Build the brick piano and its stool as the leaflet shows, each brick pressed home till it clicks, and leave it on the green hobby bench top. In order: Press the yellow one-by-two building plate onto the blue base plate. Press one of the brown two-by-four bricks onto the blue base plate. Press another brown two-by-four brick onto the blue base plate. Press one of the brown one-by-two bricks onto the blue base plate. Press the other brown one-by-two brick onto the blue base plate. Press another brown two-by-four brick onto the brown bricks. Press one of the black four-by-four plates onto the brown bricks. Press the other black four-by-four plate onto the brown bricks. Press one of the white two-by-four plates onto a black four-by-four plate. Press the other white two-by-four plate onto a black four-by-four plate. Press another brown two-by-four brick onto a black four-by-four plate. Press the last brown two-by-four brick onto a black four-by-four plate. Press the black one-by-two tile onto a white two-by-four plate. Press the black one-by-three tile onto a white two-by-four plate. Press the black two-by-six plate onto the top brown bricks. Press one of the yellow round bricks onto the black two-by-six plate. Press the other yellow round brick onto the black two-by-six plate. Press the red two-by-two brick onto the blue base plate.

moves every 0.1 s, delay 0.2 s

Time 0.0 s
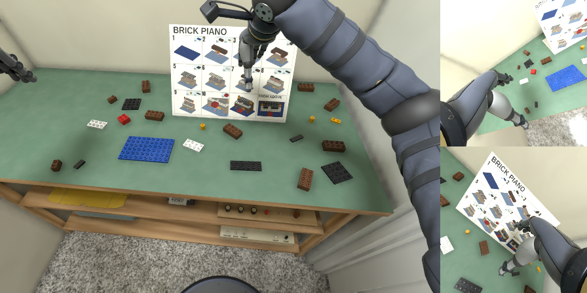C550 R516570373500600500495500600096t515488623i521606624m504606625r487607622l472604602e584557319 L400558334500600500505500400096t515512623i521394624m504394625r487393622l472396602e366559257 E498551

hold
L498500500
L492501502500499501500
L480503505499497502500e501505501
L466506507498494502500e502510502
L453511508497492503500e501511498
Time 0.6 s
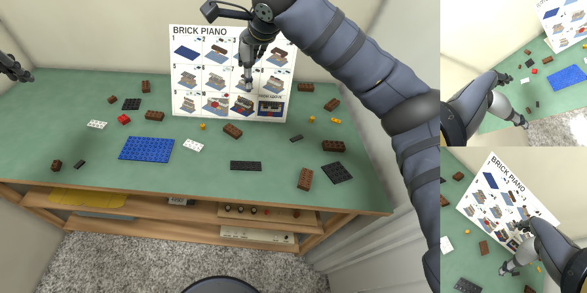C550 R516570373500600500495500600096t515488623i521606624m504606625r487607622l472604602e584557319 L397558335499600500506500400096t515512623i521394624m504394625r488393622l472396602e366559256 E498551

L440517505496491505500e501513496
L430524498493489505500e502517495
L422532488489488505500e502518493
L418540477486487505500e502518491
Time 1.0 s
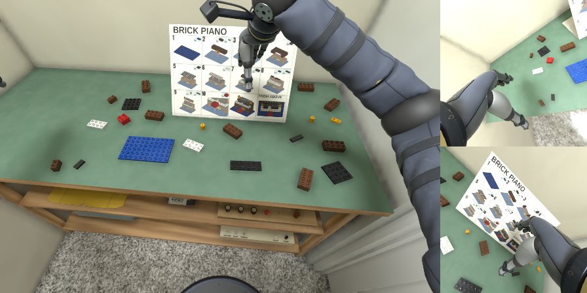C550 R516570373500600500495500600096t515488623i521606624m504606625r487607622l472604602e584557319 L379563337495600495517496401096t515512623i521394624m504394625r487393622l472396602e366563256 E498551

L419547464483487504500e502519488
L424552452481487502500e502518486
L433553442479488501500e503518485
L443550436478490499500e503515485
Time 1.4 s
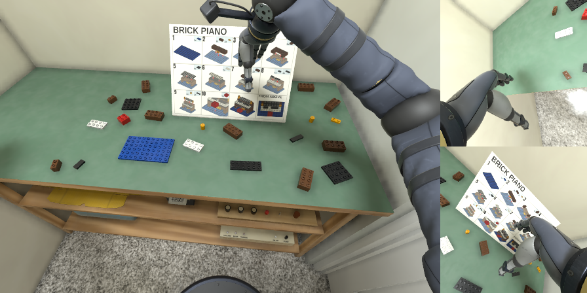C550 R516570373500600500495500600096t515488623i521606624m504606625r487607622l472604602e584557319 L341582324494596471537475410096t515512623i521394624m504394625r487393622l472396602e367571252 E498551

L455544435479492498500e502512485
L467537440482493497500e502511486
L478528449485495497500e502509488
L486519462489496497500e501505491
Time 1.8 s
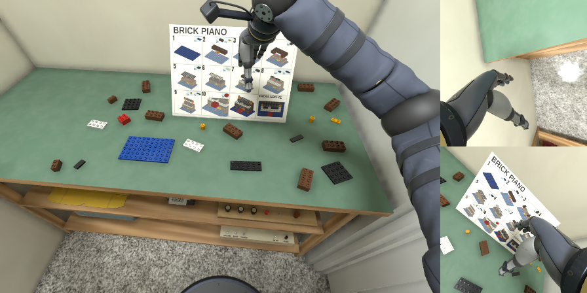C550 R516570373500600500495500600096t515488623i521606624m504606625r487607622l472604602e584557319 L319602296503583444547449428096t515512623i521394624m504394625r487393622l472396602e368578246 E498551

L493511478493498498500e501502495
L497504491
hold
hold
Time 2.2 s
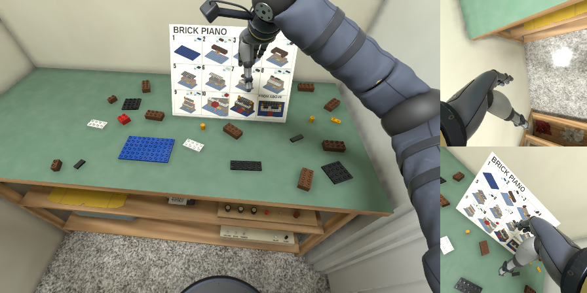C550 R516570373500600500495500600096t515488623i521606624m504606625r487607622l472604602e584557319 L314609281510574434548438438096t515512623i521394624m504394625r487393622l472396602e369580242 E498551

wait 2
L501505500
L503517501499499501500
L506534502497498501500
L509551502496497502500
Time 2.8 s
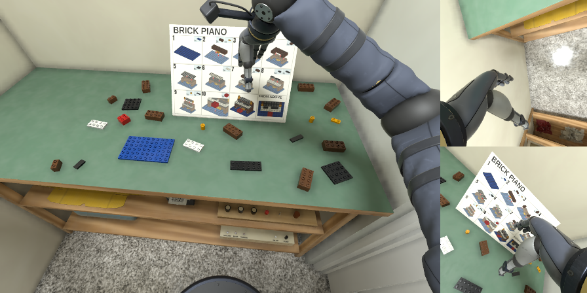C550 R516570373500600500495500600096t515488623i521606624m504606625r487607622l472604602e584557319 L314610281510574434548438438096t515512623i521394624m504394625r487393622l472396602e369581242 E498551

L515569499495497502500
L522584494495497502500
L531596488495497503500e525540488
L541604481495497503500e530541483
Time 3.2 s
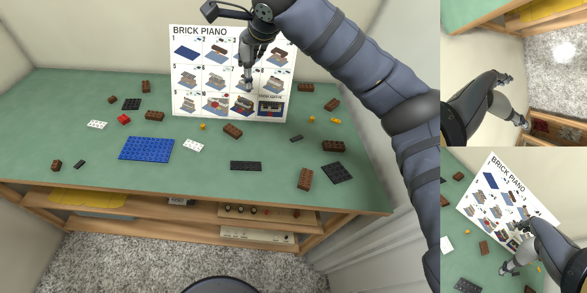C550 R516570373500600500495500600096t515488623i521606624m504606625r487607622l472604602e584557319 L318631282511570430552436444096t515512623i521394624m504394625r487393622l472396602e374590242 E498551

L553609473495498502500e537542479
L565609465496499502500e543541475
L576606457497500501500e547538471
L586598451499501499500e550533467
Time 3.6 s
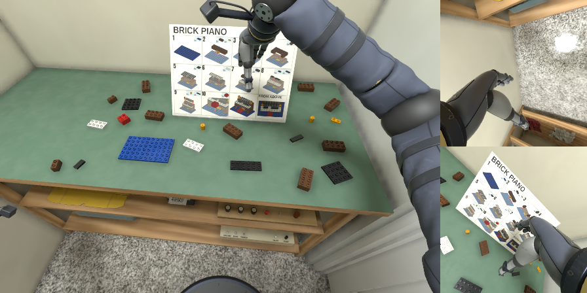C550 R516570373500600500495500600096t515488623i521606624m504606625r487607622l472604602e584557319 L335674274512565425556433451096t515512623i521394624m504394625r487393622l472396602e387608235 E498551

L594587448501500497500e552527465
L598574447502500496500e553520465
L599561449503500495500e551513467
L596548452504499495500e547507470
